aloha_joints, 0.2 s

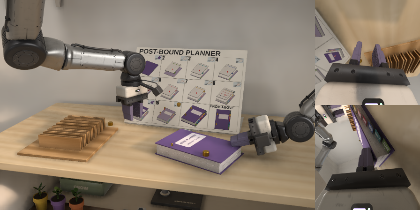R joints -13 56 -66 94 21 34 83, 146 -221 807, 44 84 -32, -15 -29 -95, 0. L joints 39 19 -84 90 42 -79 -75, 384 29 835, 0 0 -100, -52 85 0, 30. Torso joints 593. Base. Camera -636 216 1184, 92 -25 -29, -26 -96 -1
[0.686, 0.329, -1.467, 1.571, 0.734, -1.385, -1.317, 0.32, -0.229, 0.970, -1.157, 1.636, 0.367, 0.587, 1.453, 0.00, 0.593, 0.000, 0.000, 0.000]

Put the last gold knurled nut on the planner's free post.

[0.681, 0.333, -1.343, 1.457, 0.752, -1.383, -1.122, 0.32, -0.228, 0.968, -1.159, 1.635, 0.365, 0.581, 1.453, 0.00, 0.592, 0.000, 0.000, 0.000]
